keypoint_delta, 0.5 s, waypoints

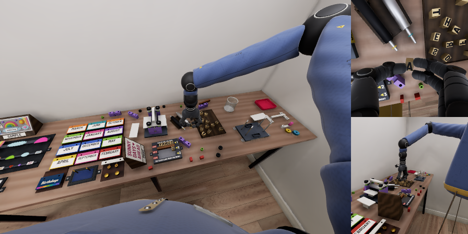R 106 657 506, 10 99 3, 99 -10 2, 11, tips 0 -18 159, 15 16 160, -15 16 160. Base. Camera 755, 0 74 67, 100 0 0

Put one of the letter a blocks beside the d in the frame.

R354515369528498497504497504t500503499i500498499m500497499 B500500500
